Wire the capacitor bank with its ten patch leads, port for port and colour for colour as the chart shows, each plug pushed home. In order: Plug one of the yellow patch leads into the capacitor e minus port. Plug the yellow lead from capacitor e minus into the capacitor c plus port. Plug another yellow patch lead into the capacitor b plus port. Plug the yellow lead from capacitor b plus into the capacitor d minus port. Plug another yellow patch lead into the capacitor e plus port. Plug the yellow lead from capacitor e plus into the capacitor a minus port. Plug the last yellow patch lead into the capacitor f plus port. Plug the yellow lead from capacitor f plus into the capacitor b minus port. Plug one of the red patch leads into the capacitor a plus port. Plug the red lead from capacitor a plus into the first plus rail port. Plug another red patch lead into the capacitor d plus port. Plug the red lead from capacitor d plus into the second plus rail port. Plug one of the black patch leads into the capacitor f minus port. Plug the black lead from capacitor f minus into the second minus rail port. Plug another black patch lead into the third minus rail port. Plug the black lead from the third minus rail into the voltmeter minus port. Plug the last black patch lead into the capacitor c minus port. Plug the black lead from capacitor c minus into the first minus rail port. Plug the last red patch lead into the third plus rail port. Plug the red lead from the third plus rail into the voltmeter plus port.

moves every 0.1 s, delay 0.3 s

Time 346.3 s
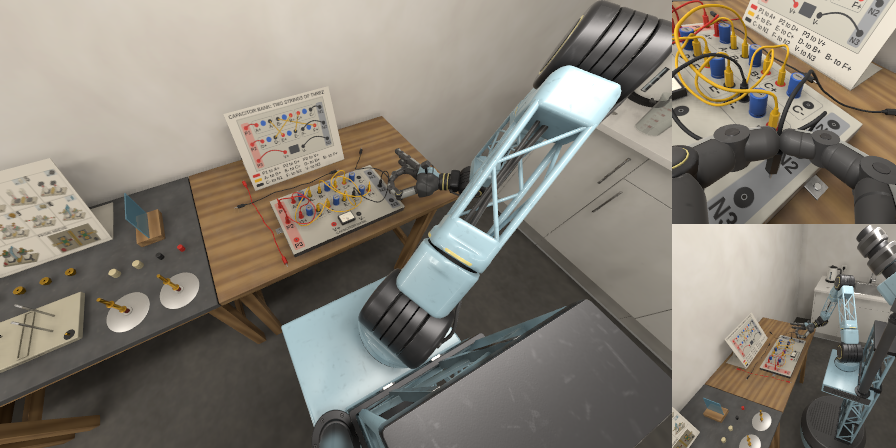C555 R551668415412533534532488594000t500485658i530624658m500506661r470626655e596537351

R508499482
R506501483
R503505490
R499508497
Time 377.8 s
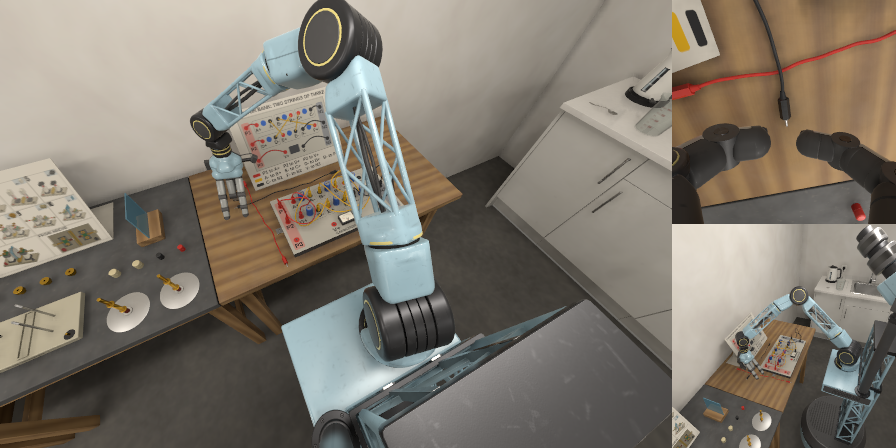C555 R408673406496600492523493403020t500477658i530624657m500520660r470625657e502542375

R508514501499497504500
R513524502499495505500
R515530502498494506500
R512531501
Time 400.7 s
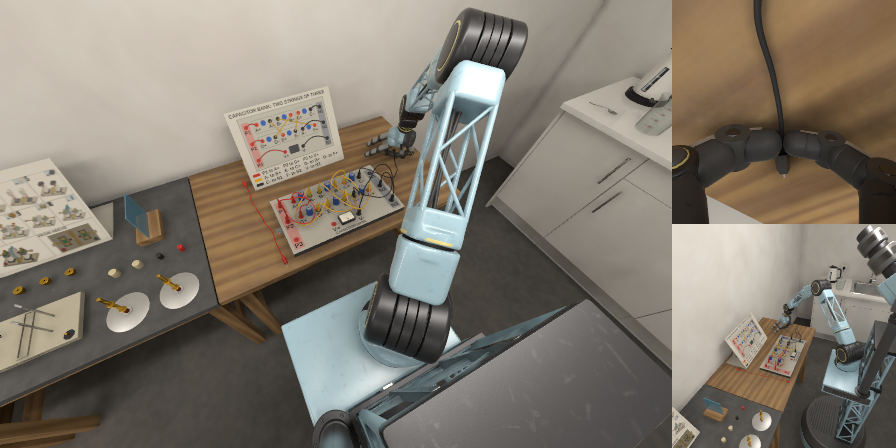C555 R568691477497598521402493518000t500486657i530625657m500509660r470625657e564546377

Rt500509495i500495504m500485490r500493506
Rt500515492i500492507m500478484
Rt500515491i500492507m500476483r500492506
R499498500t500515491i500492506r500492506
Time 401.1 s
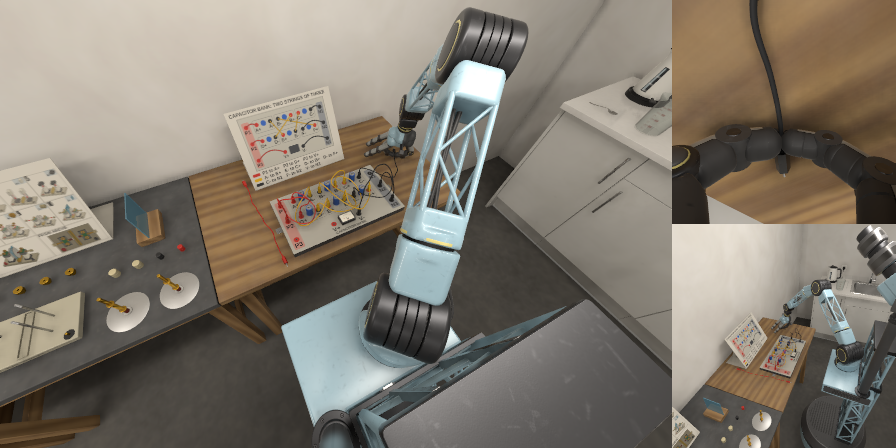C555 R567691477497598521402493518000t500486657i530625657m500507660r470625657e564546377

R499492499i500492506r500492506
R500480498i500492506r500492505
R500469497t500512493i500496503m500481487r500492505
R499468497t500509496i500498501m500485491r500492505
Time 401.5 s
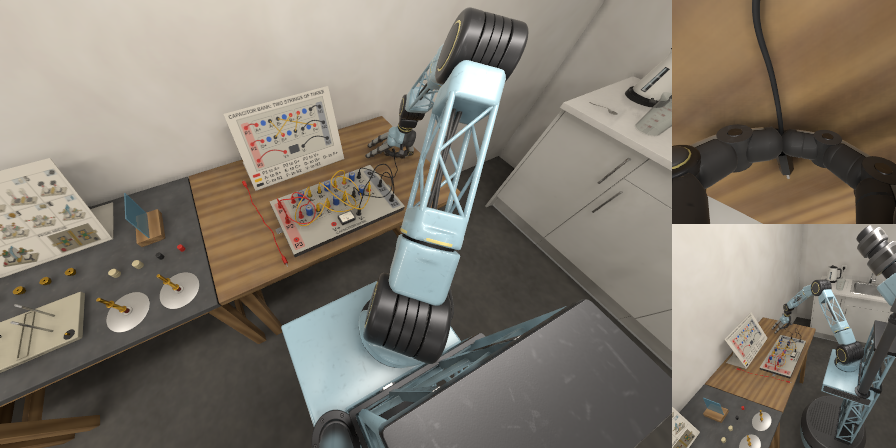C555 R567691477497598521402493518000t500487657i530617664m500507660r470615664e564545377

R499475497t500507497m500488493r500492505
R500486498t500508496m500487492r500492505
Ri500498501r500493503
Ri500497502r500496502
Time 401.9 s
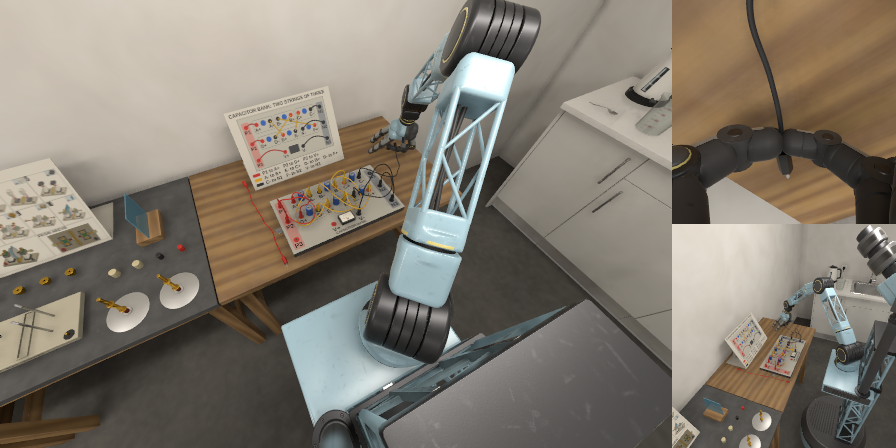C555 R567679476497598521402493518000t500487658i530607671m500507661r470605671e563538371

Ri500496502r500498501
Rr500497501
Rr500498501
Ri500510494r500511494
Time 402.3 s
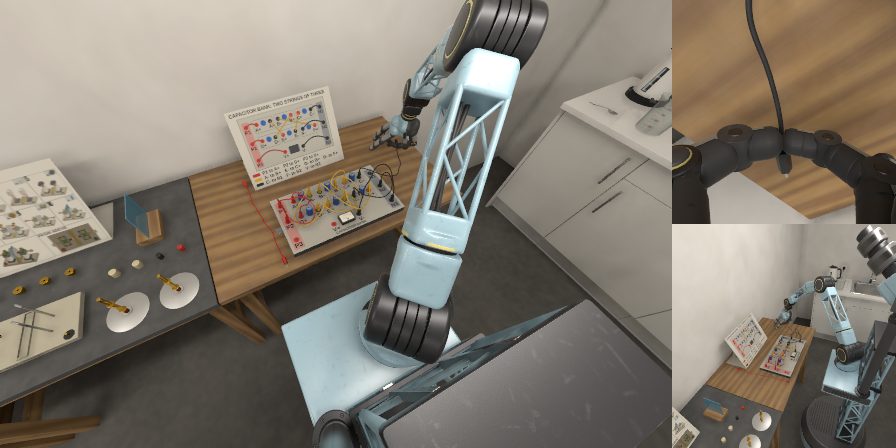C555 R567677475497598521402493518000t500487658i530605672m500507661r470597675e563537370

Ri500514491r500515492
Ri500514490r500515491
Ri500510492r500514490
Ri500510492r500514490
Ri500510492r500513490
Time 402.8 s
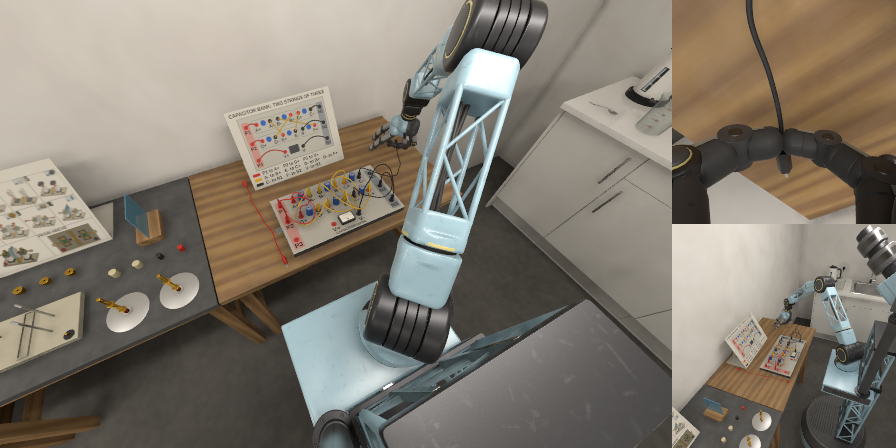C555 R567677475497598521402493518000t500487658i530610669m500507661r470604672e563537370

Rr500509492
hold
hold
hold
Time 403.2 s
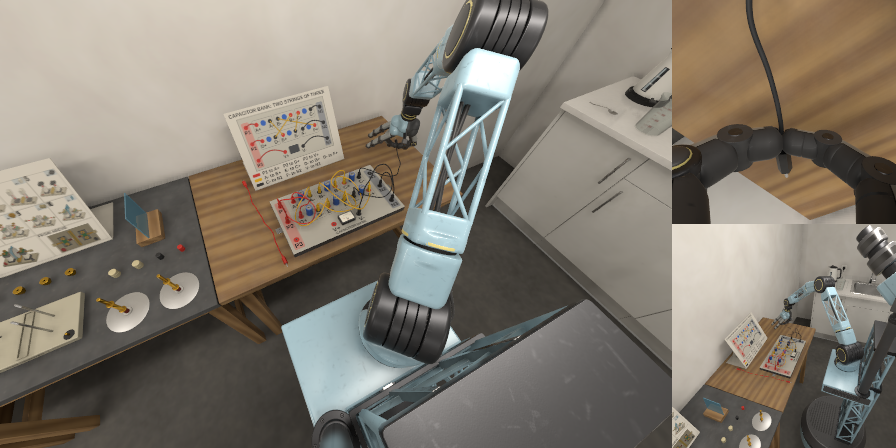C555 R567677475497598521402493518000t500487658i530624658m500507661r470622659e563537370

R499491500498501500500
R497482499496502501500
R495467498493503501500
R493456496490504502500
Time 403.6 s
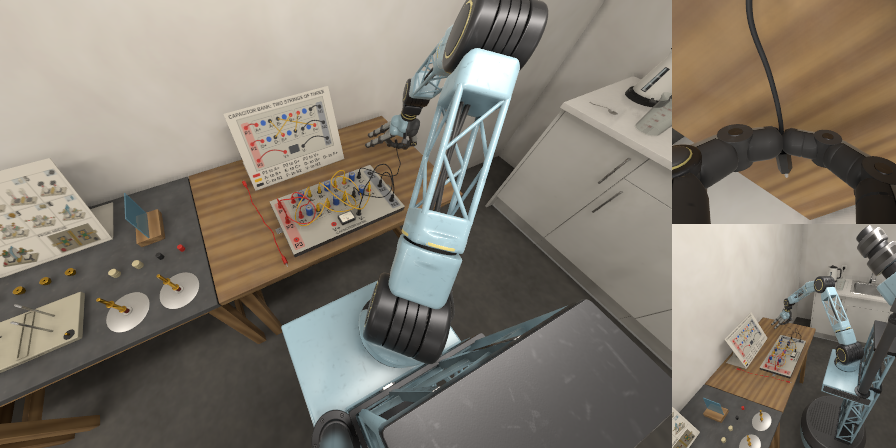C555 R567677475497598521402493518000t500487658i530625657m500507661r470621660e563537370

R487444493486506503500
R482437488482508505500
R475436484479510506500
R470441480476512508500
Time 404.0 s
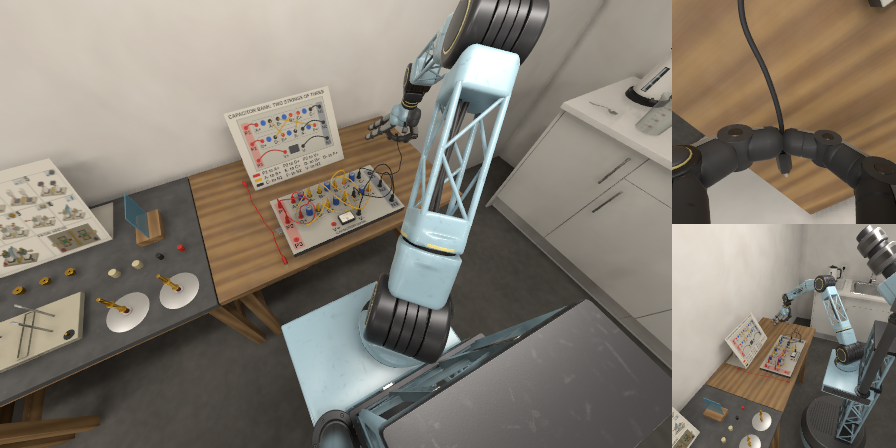C555 R565662474495599510403493524000t500487658i530625657m500507661r470621660e559533367

R466455477473512510500
R466471476471512511500
R466493474470512513500
R467511472468513516500
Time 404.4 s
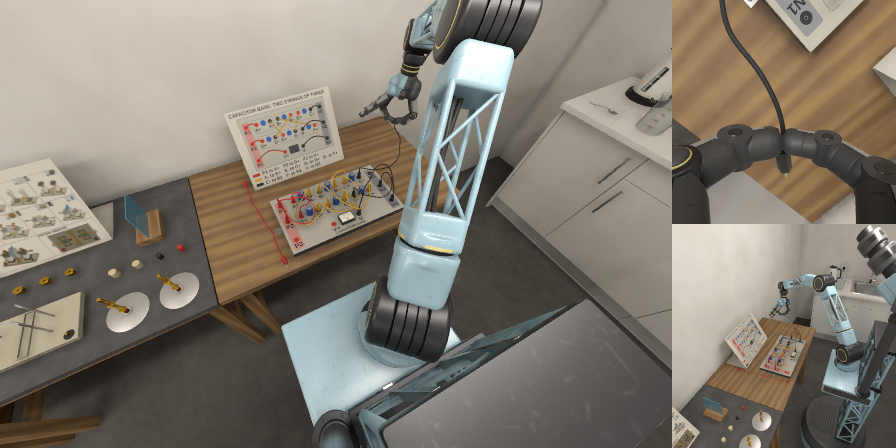C555 R555639468487598487408493538000t500487658i530625657m500507661r470621660e556532368

R470528473468512518500
R475539477470511518500
R482548483475509516500
R489553489480507513500
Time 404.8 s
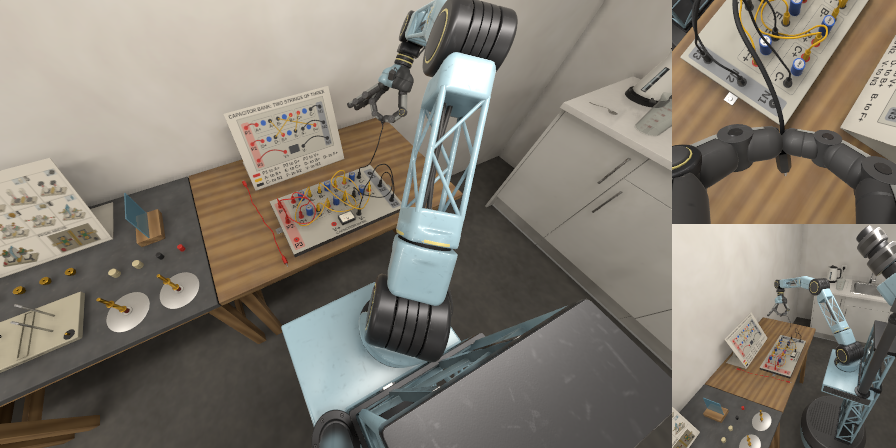C555 R541633456466582454417497556000t500487658i530625657m500507661r470621660e557543377

R495555494485505510500
R498551497489504508500
R499538498492503506500
R500525498495502504500
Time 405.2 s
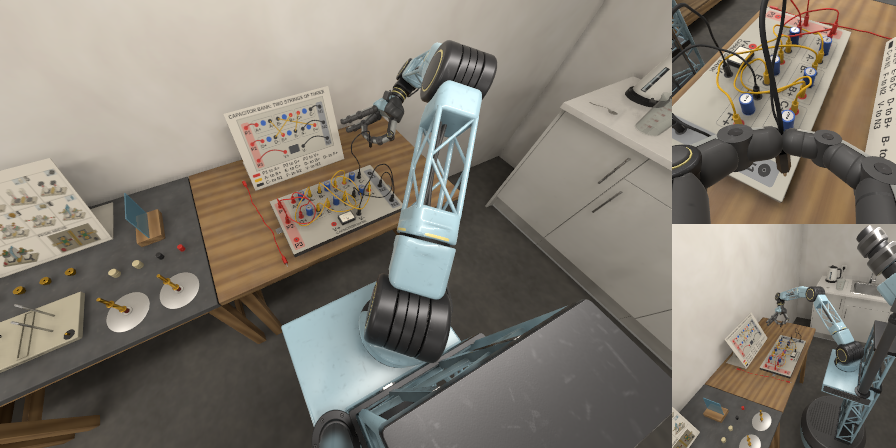C555 R532654448443550435425502567000t500487658i530625657m500507661r470621660e565570391

R500512499
hold
hold
hold
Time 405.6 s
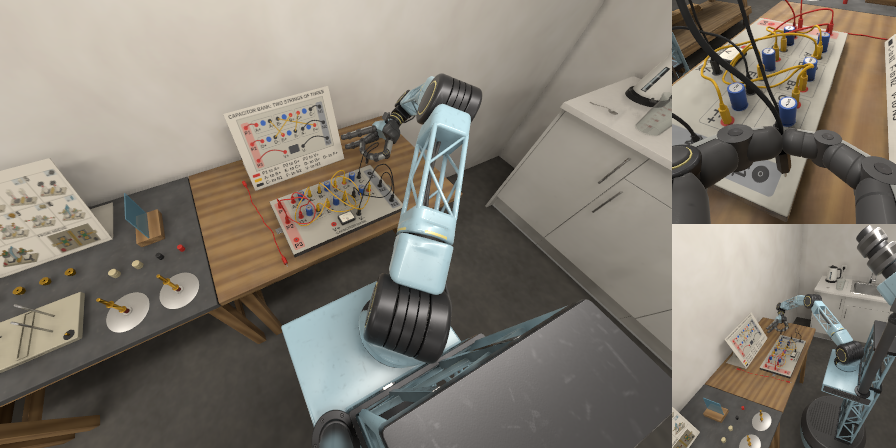C556 R531668447437538432428503569000t500487658i530625657m500507661r470621660e568582395

hold
hold
hold
hold
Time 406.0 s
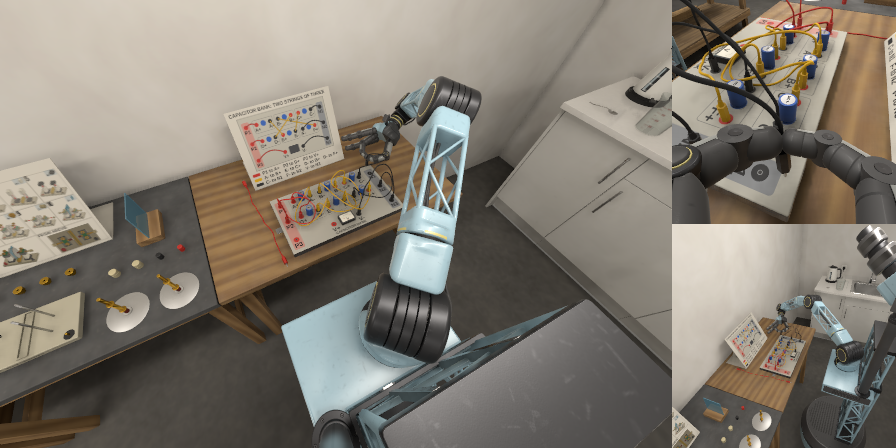C555 R531668447437538432428503569000t500487658i530625657m500507661r470621660e568582395

hold
R504498495
R508497490
R511497487500500499500
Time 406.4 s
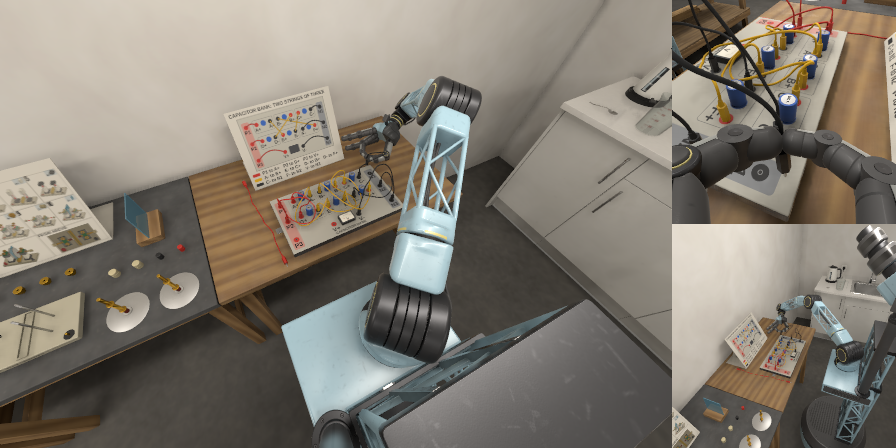C555 R531668447437538433428503569000t500487658i530625657m500507661r470621660e568582395

R510499487
R505504491
R500507494
R498507498
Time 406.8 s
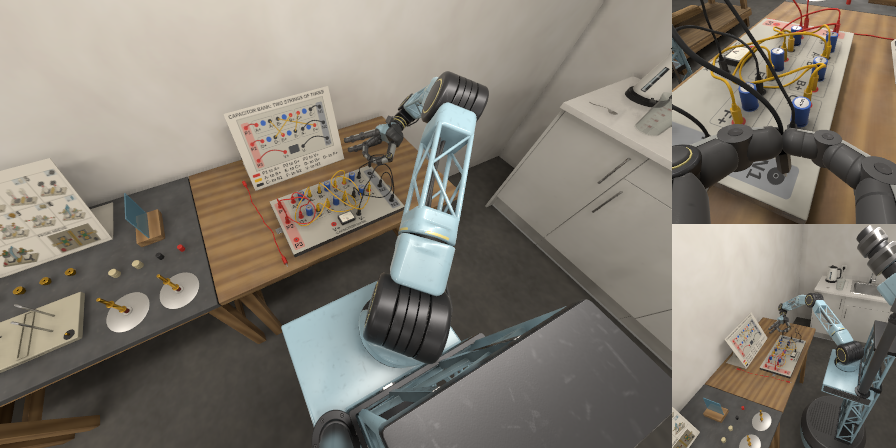C555 R534668443437539433428503569000t500487658i530625657m500507661r470621660e570579393

hold
R500500500
hold
hold
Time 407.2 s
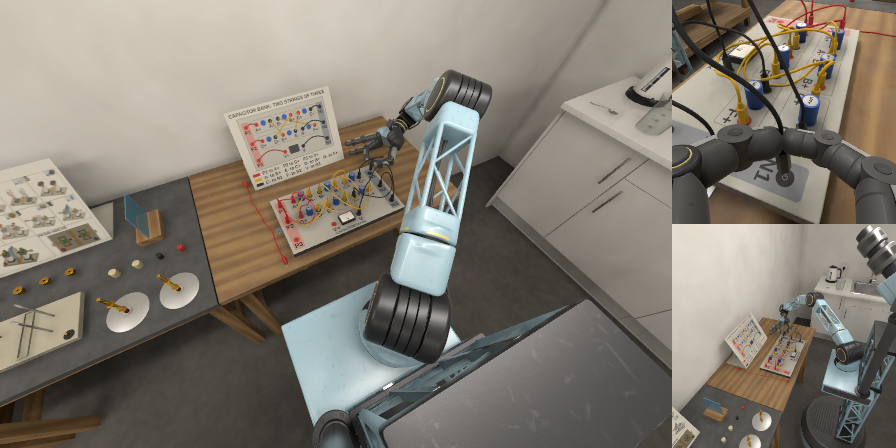C555 R535670441437539432428503569000t500487658i530625657m500507661r470621660e571578392

hold
hold
hold
hold
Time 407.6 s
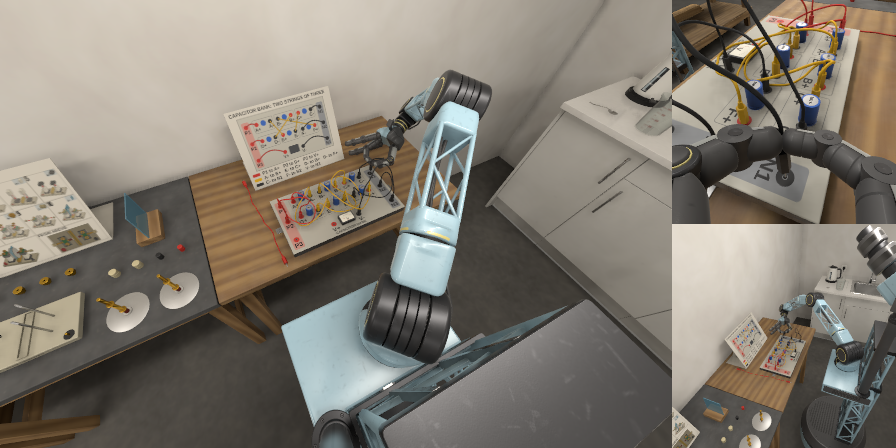C555 R535670441437539432428503569000t500487658i530625657m500507661r470621660e571578392

R499502499
R499505498
R498506498
R498507498
R498507498
R499507499501500500500
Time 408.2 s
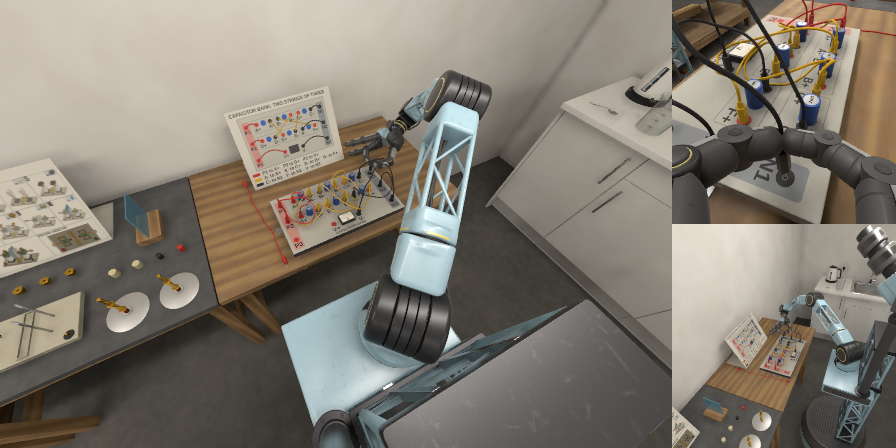C555 R535671441437539432428503569000t500487658i530625657m500507661r470621660e571578392

R501504502504500500500
R502503504506500499500i500503497
R503503505508500499500
R502504504508500499500
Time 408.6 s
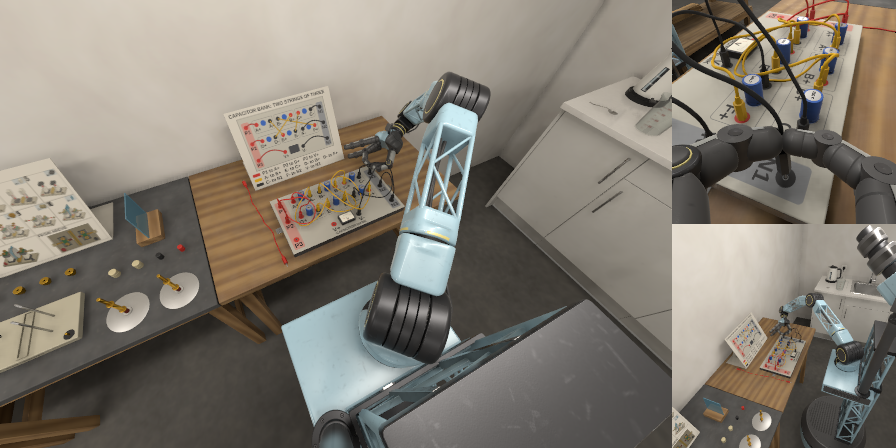C555 R534673440437539432428503569000t500487658i530625657m500507661r470621660e571579393

R502505504508500499500
R502506504507500500500
R502509504505501500500
R502512503
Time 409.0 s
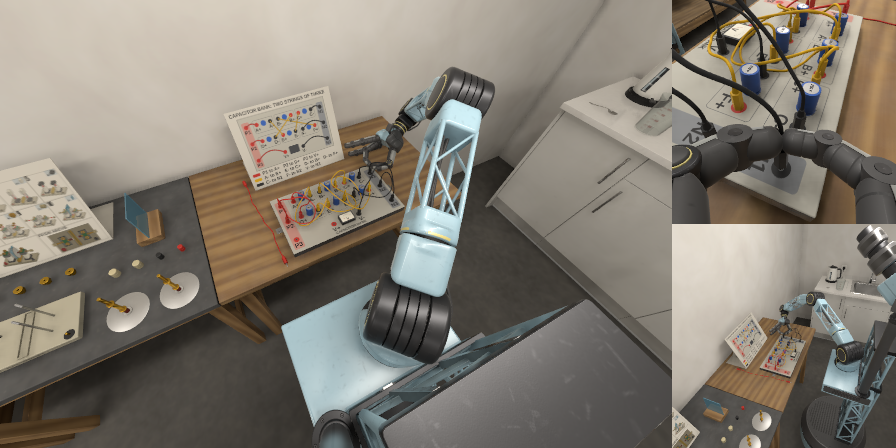C555 R535674442438546437427497569000t500487658i530625656m500507661r470621660e571575391

R500511500
R498507498
R500507498
R502506499
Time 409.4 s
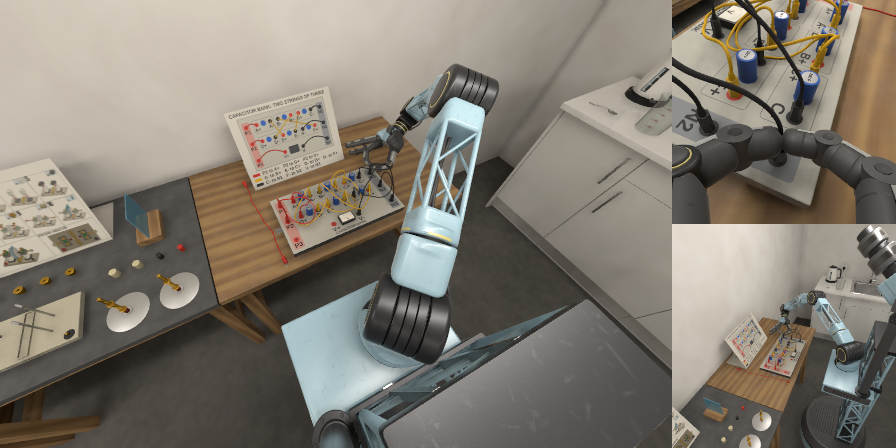C555 R535676443437550440428493569000t500486658i530626656m500507661r470621660e572574391

R501506501
R499506502
hold
R500506500
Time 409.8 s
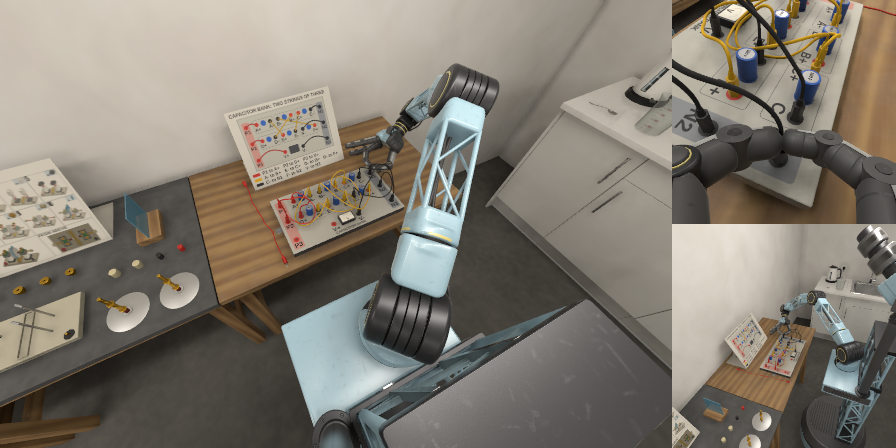C555 R535676443438550440428492569000t500487658i530626656m500508660r470621660e572574391

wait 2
R500504500t500501500i500499500m500503500r500503497
R500502500t500497500m500508500
R500500500t500493500i500501499m500513500r500503497
R500498501t500488501i500503497m500517500r500503497
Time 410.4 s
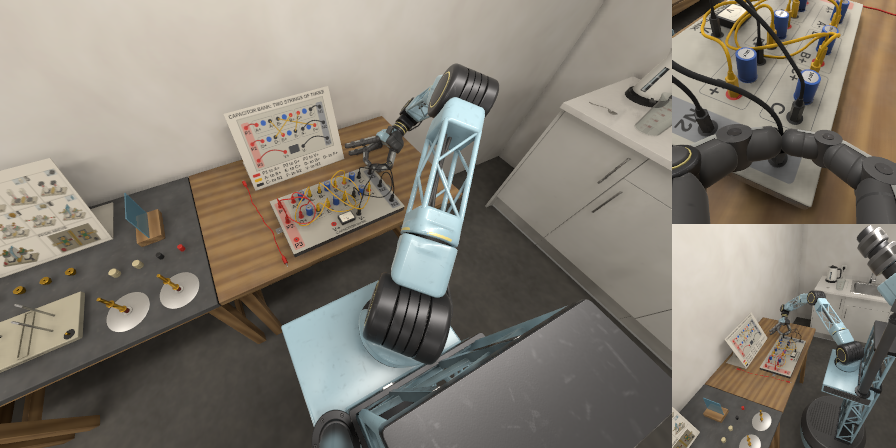C555 R535676443438550440428493569000t500486658i530626656m500507660r470621660e572574391

R502495502t500490500i500503497m500509500r500503497
R505492505t500495499i500504496m500502500r500503497
R511488510500500499500t500500499r500503497
R515485514501500497500i500505496r500503497
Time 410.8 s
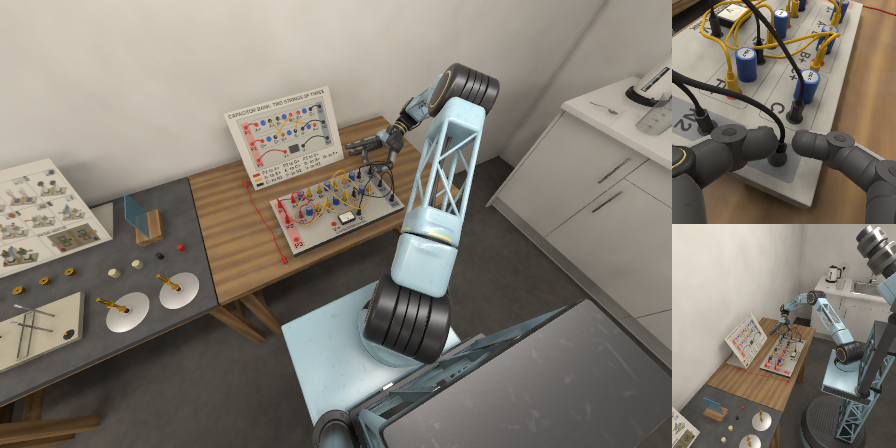C555 R535676443438550440428493569015t500481658i530622660m500519660r470619662e572573390

R515482515502500491500
R511480512503500485500r500505496
R507478509506499477500i500501499
R505477506508498471500
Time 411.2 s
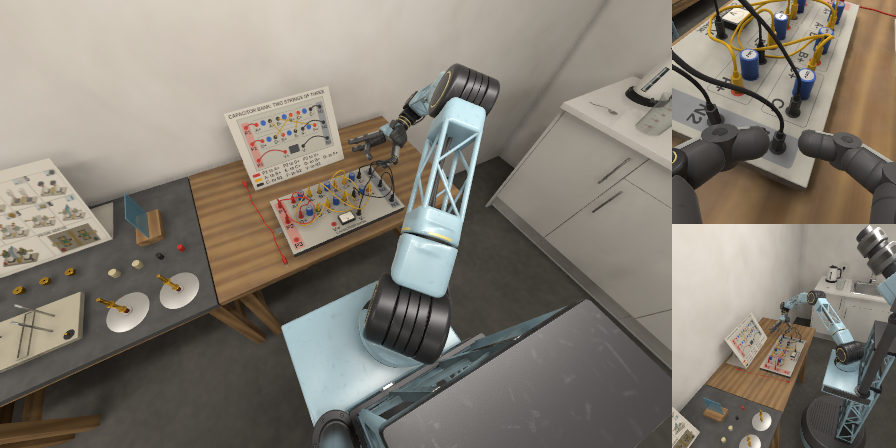C555 R540671447439553441428494569021t500477658i530623659m500521660r470616664e571572390

R504476505508496467500r500505496
R503476505508494465500r500505496
R503475506508492466500
R503473505508490467500
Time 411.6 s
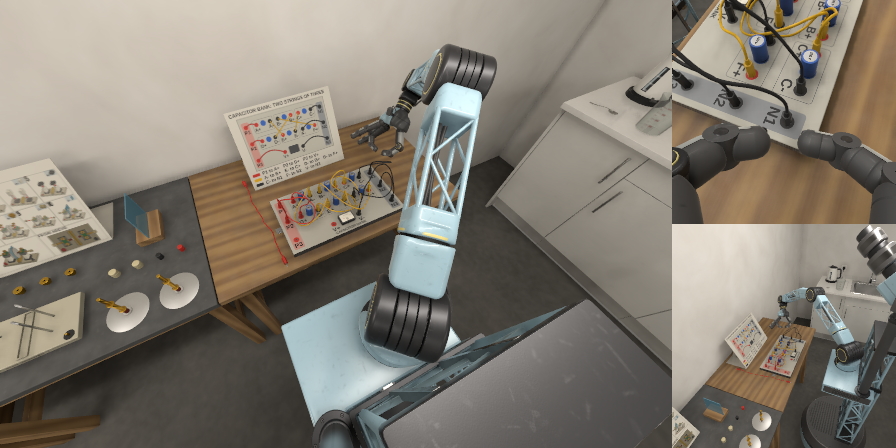C555 R544663451457572445428510569021t500477658i530625657m500521660r470620661e562560387

R503470504508490472500r500502498
R502467504507490478500
R502463502506493488500
R499461499506496497500
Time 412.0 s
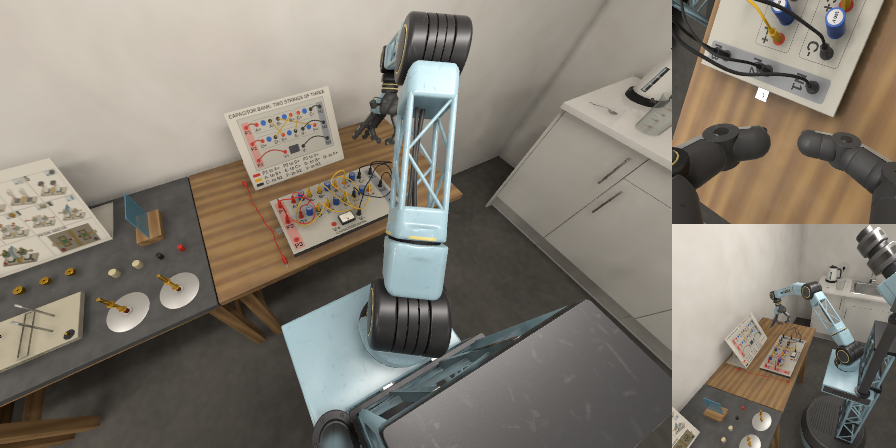C555 R547654453501587451433537565021t500477658i530625657m500521660r470623659e541546382

R493465496507497502500
R484473494508496504500
R471484492509493505500
R460491488510490505500
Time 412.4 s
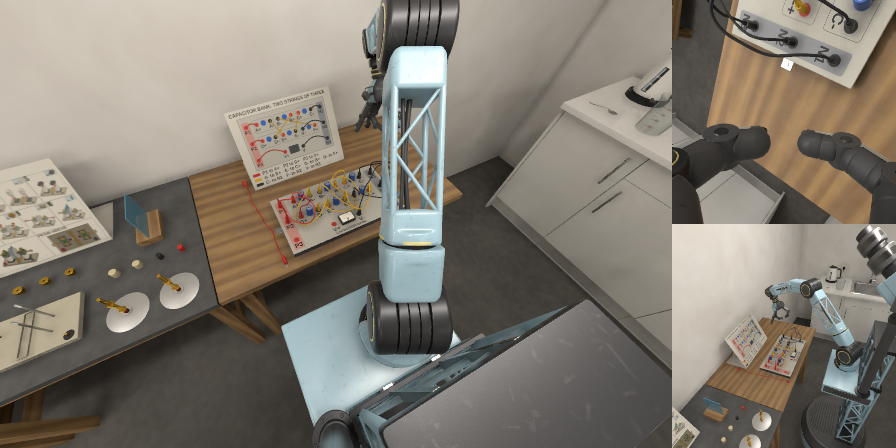C556 R547637454521590462434542563021t500477658i530625657m500521660r470623659e532532371

R448492483512487506500
R438491481512485506500
R434490479511484507500
R433490479510483507500
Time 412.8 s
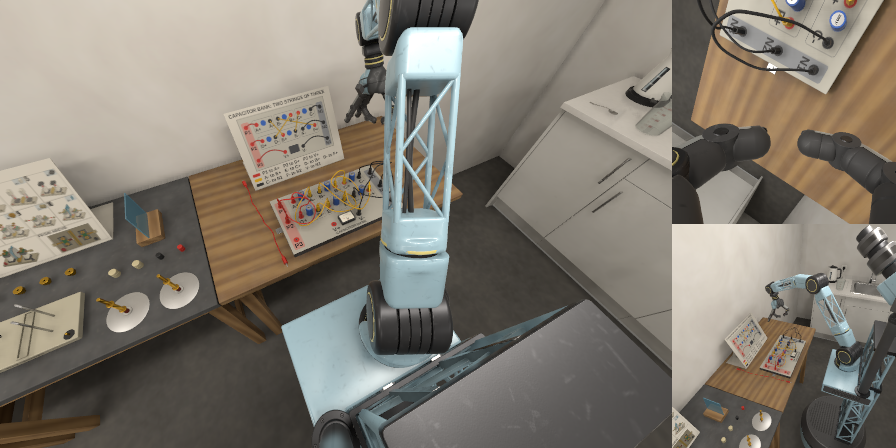C555 R534631451518596477425529560021t500477658i530625657m500521660r470623659e528520357

R434490478509483506500
R433491478507482506500
R432493478506482506500
R433495479505482506500
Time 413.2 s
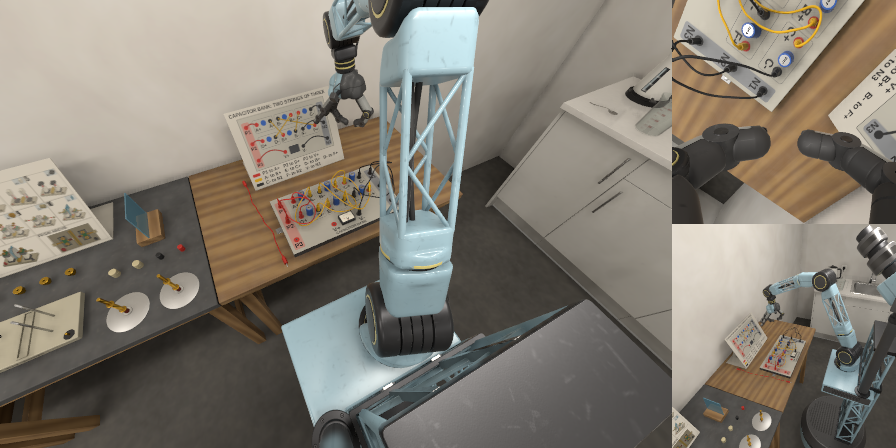C555 R510628444514599494412515546021t500477658i530625657m500521660r470623659e524512345

R433496478504481505500
R433499478503481505500
R433503478502481505500
R433506478502481505500
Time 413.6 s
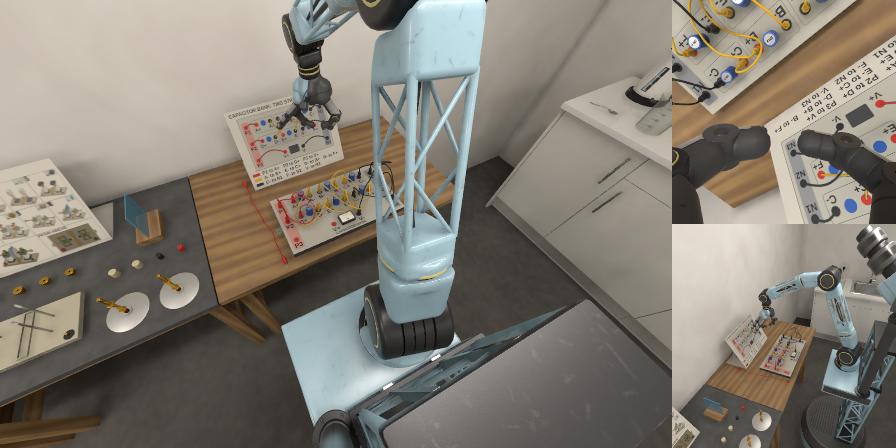C555 R482625435506600506403505522021t500477658i530625657m500521660r470623659e520507335

R434511478502481504500
R436517478501481504500
R439526480501482503500
R444535482501484503500
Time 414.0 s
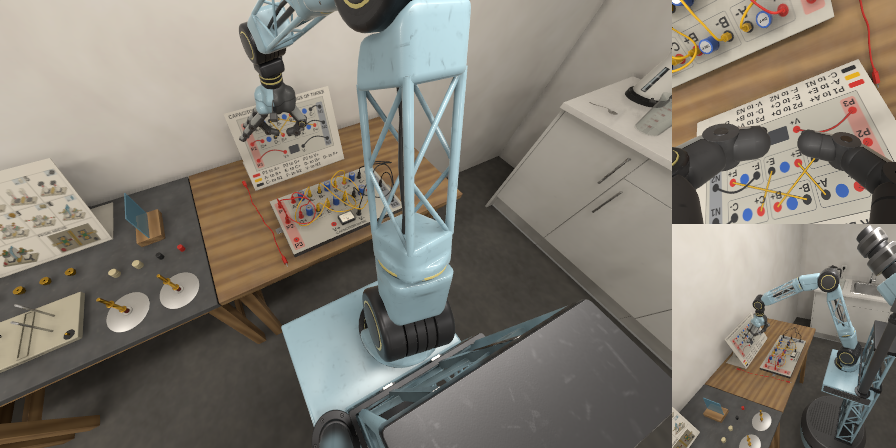C555 R453625426498599510400498494021t500477658i530625657m500521660r470623659e514507333

R451545484501486503500
R459554486501488502500
R471561490501491501500
R482564494500494501500
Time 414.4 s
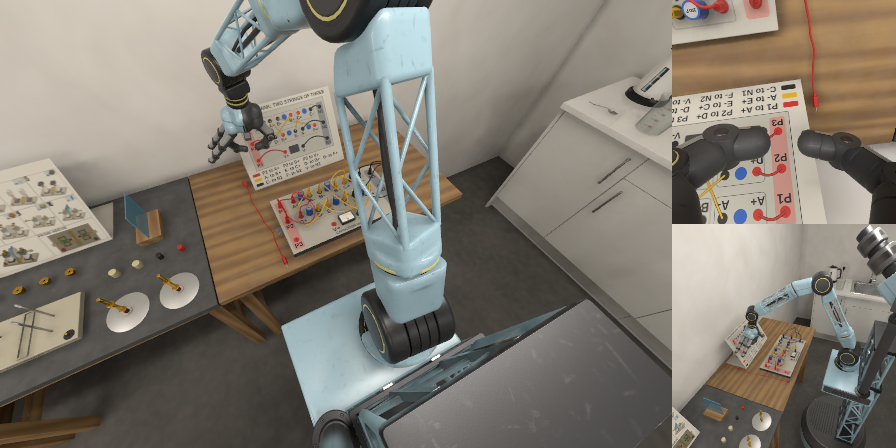C555 R427635418492599511405495469021t500477658i530625657m500521660r470623659e506512339

R492559497
R498550499
R501536500
R502524501501500501500
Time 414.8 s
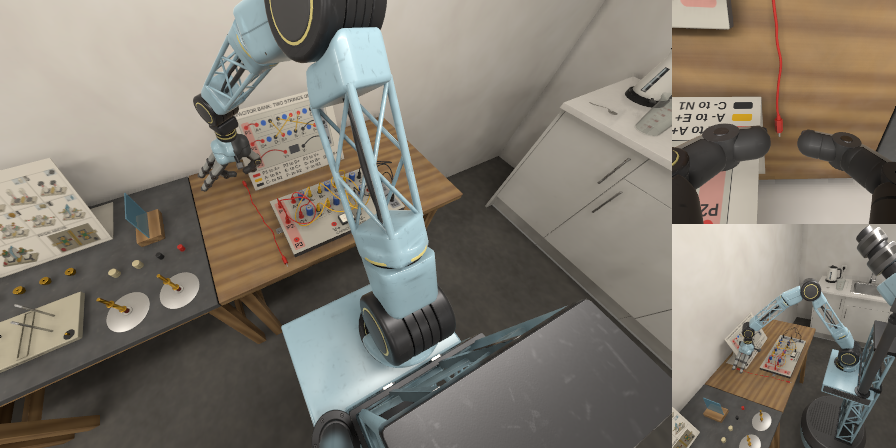C555 R414659413489599509410494456021t500477658i530625657m500521660r470623659e495522350

R502512501
hold
hold
hold
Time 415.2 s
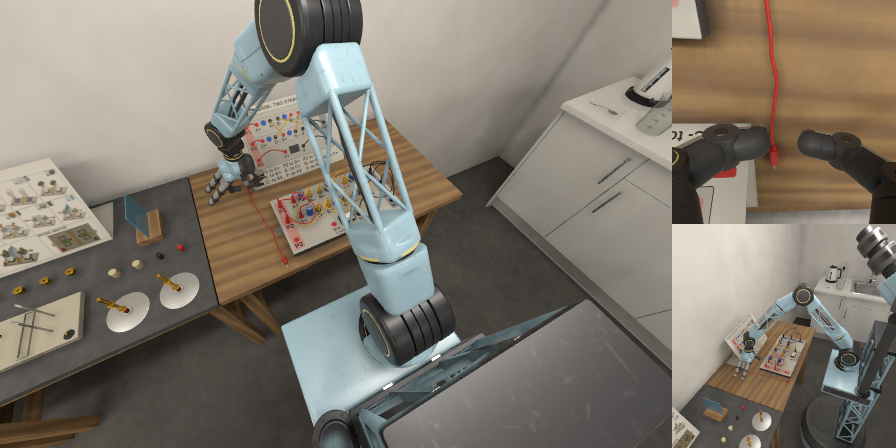C555 R413676413488599510411494455021t500477658i530625657m500521660r470623659e490529356

hold
R500500500
R500503500
R500508500
R501516500
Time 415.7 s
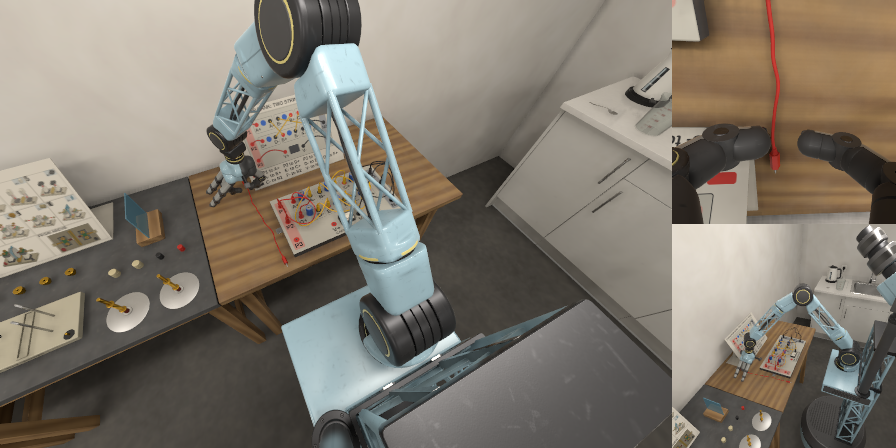C555 R413677413488599510411493455021t500477658i530625657m500521660r470623659e490529356

R501522500
R501525500
R501523499
R501518499500501501500
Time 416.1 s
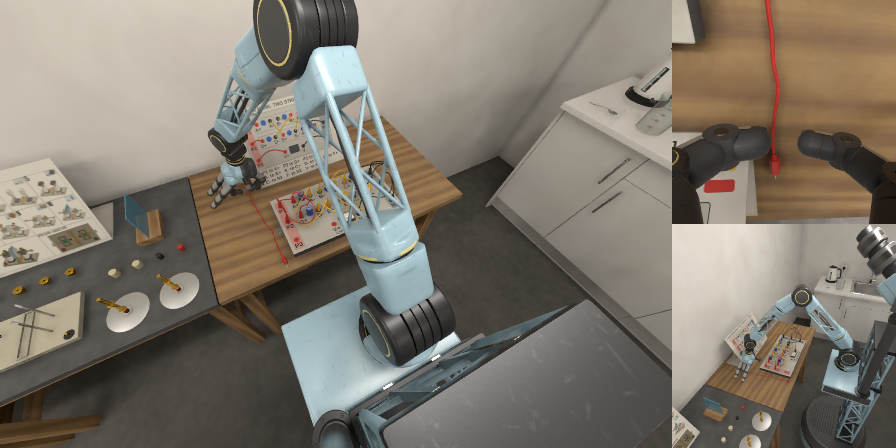C555 R413680413488599510411493455021t500477658i530625657m500521660r470623659e488530357

R501513499
R500508500500500500500
hold
hold
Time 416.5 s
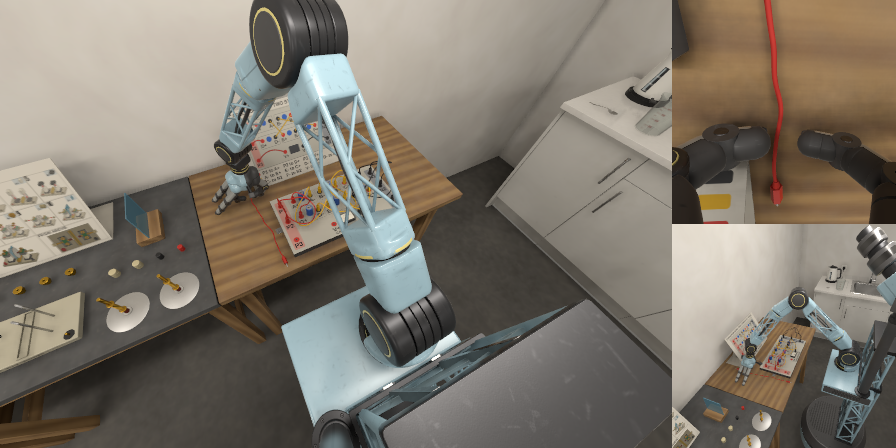C555 R413690413487599510410493456021t500477658i530625657m500521660r470623659e485536361

Rt500502501m500497500r500502498
Rt500504501m500495500
hold
Rt500503501m500495500
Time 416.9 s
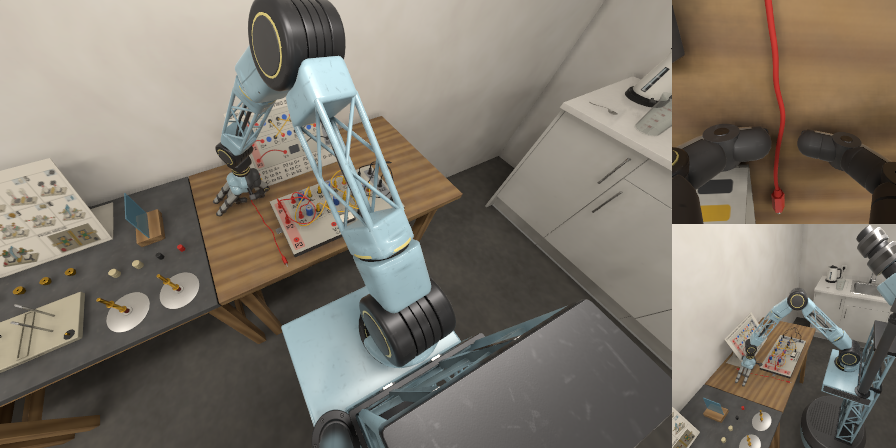C555 R413691413488599510411493456020t500478657i530625657m500521660r470623659e484536361

Rt500503501m500495500
Rm500495500
Rt500503501m500495500
Rt500503501m500495500
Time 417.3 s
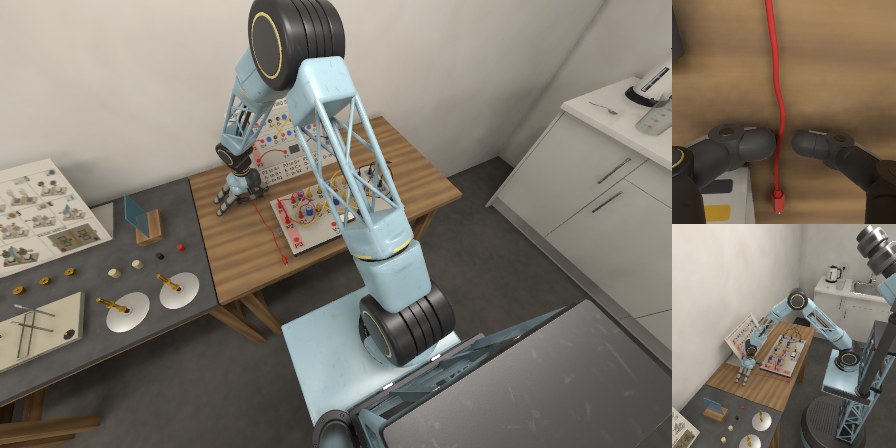C555 R413691413488599510411493456011t500481657i530625657m500515660r470622660e484536361

Rt500503501m500495500
Rt500504500
Rt500504500
Rt500504500
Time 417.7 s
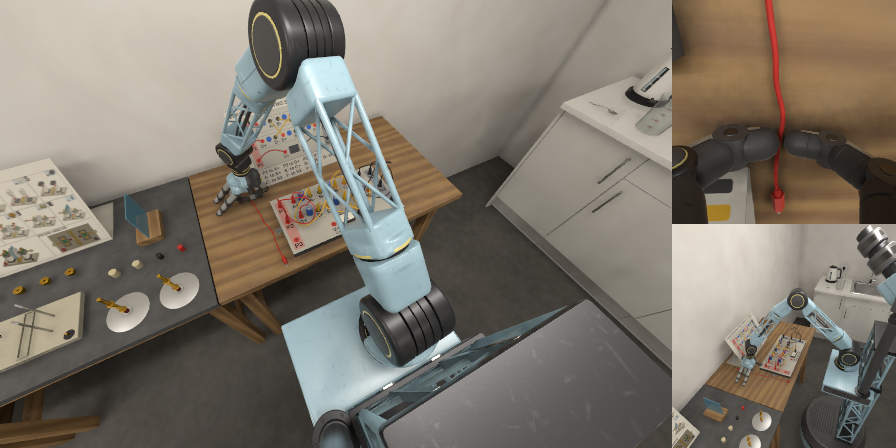C555 R413691413488599510411493456002t500484657i530625657m500510660r470622660e484536361

R499499499t500504501m500495500
R499494499t500504501
R495491496500503500500t500505500
R490492492500506500500t500504497i500499501m500493495r500502498
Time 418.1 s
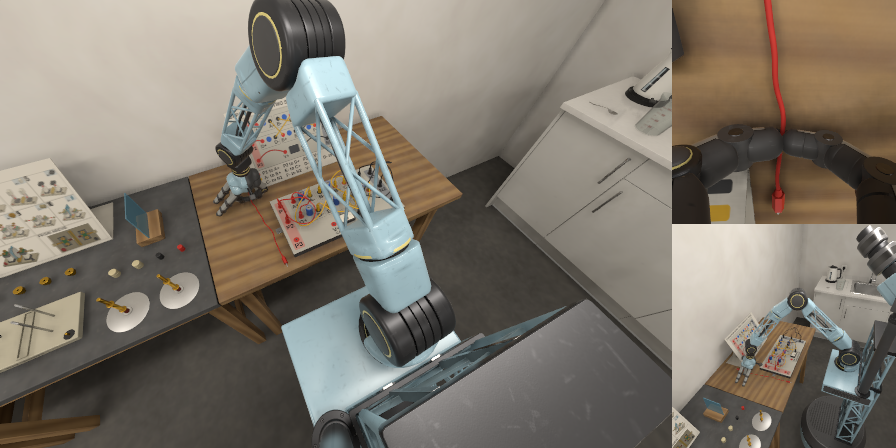C555 R413691413488599510411493456000t500488657i530625657m500508660r470622660e484536361

R482496486500510500500t500510493i500495504m500483488r500499500
R477499482500513500500t500515489i500493506m500475481r500496504
R474500479500514500500t500517488i500493506m500473479r500493505
R473500478500515500500i500492506r500493505
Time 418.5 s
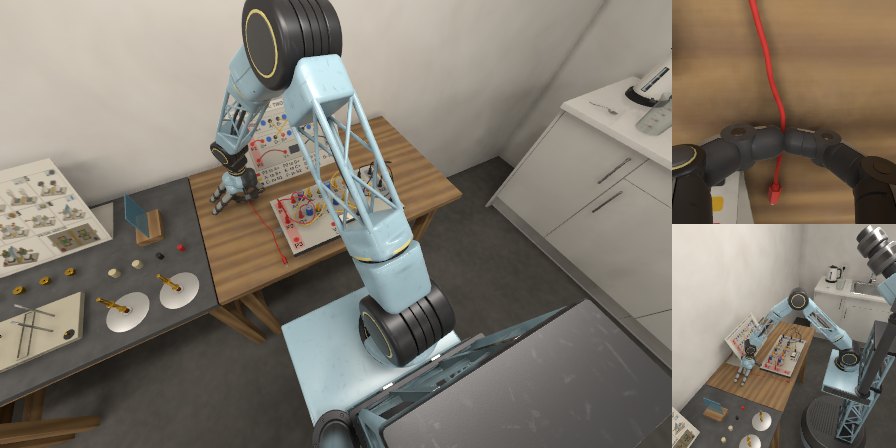C555 R411688411488599510408493461000t500489659i530624657m500507662r470621660e483534359

R473500479500515500500i500492506r500492506
R474500480500514500500i500492506r500492505
R480502484500511500500i500492505r500493505
R487504490500507500500i500492505r500497502
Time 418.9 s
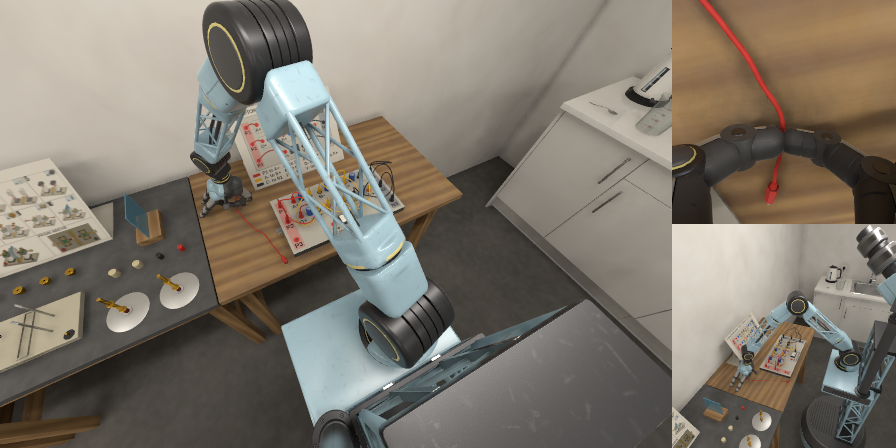C555 R400688402491599512402493482000t500489659i530615665m500507662r470613667e472534351

R494505496r500497502
Ri500494503r500501499
hold
Ri500494503
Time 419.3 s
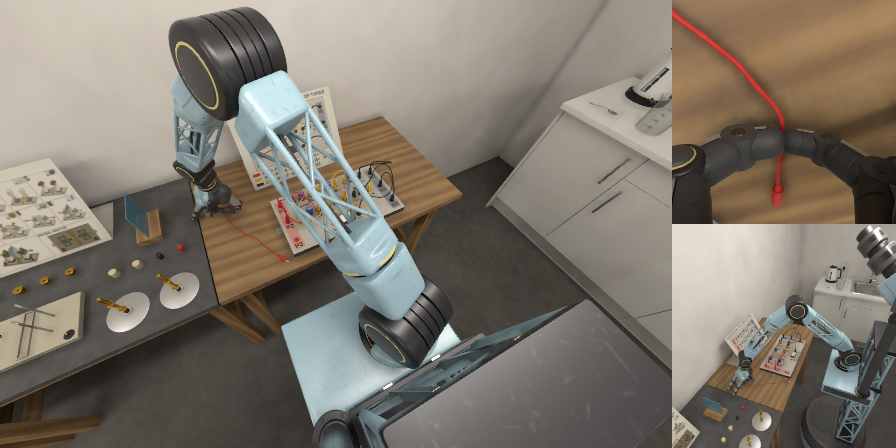C555 R392690396493599513400493496000t500489659i530605671m500507662r470605672e463536344

Ri500493503
Rt500514489i500496502m500476482r500504498
R501501499t500504494i500506497m500490490r500513491
R501501499501501499500t500493499i500510494m500507497r500519486
Rt500489499i500513492m500513498r500514489
